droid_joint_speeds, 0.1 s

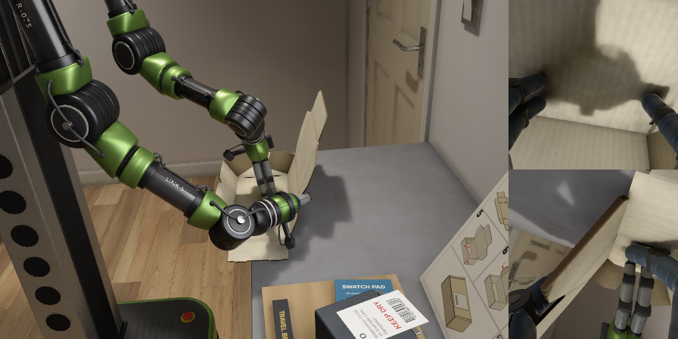R joints 12 3 49 -65 54 -82, 506 -102 819, 29 84 -47, -91 8 -41, 65, tips 0 -20 147, 12 37 146, -12 88 141. L joints -37 10 65 -34 -95 -44, 454 31 800, 17 -2 -98, -5 100 -2, 91, tips 0 55 145, 12 -52 146, -12 -53 146. Torso joints 763. Base. Camera 454 -1041 1423, -3 88 -47, 100 -2 -9

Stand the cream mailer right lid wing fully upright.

[0.00, -0.07, 0.18, -0.07, -0.05, 0.13, 0.46, 0.000, 0.000, 0.000, 0.000, 0.000, 0.000, 0.000, 0.000, 0.000, 0.02, 0.07, -0.08, 0.02, -0.03, 0.04, 0.29, 0.000, 0.000, 0.000, 0.000, 0.000, 0.000, 0.000, 0.000, 0.000, 0.001, 0.000, 0.000, 0.00]
